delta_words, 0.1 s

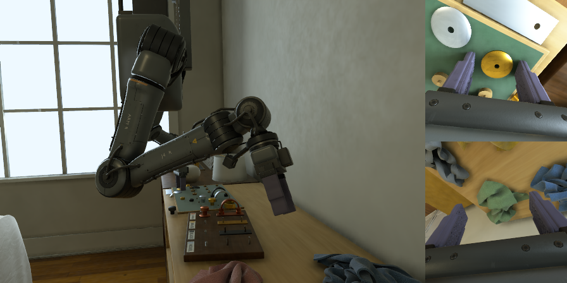R 139 200 649, 24 90 -37, 34 27 90, 94. L -191 426 1821, 0 100 0, -43 0 90, 62. Base. Camera 448, 0 9 100, 100 3 0

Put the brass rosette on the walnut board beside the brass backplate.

R right 0 tipaway 0 L down 1 tipaway 0 close 40
